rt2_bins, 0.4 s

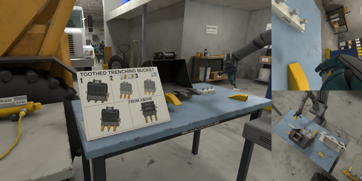R 462 -164 118, -32 -30 -90, 68 -73 0, 70, tips 13 -2 105, 17 80 106, 3 81 106. Base. Camera -190 918 378, 86 -43 -27, -44 -90 0

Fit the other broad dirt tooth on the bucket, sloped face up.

0 125 93 122 134 121 68 35 128 128 128 128 128 128 128 128 128 128 128 128
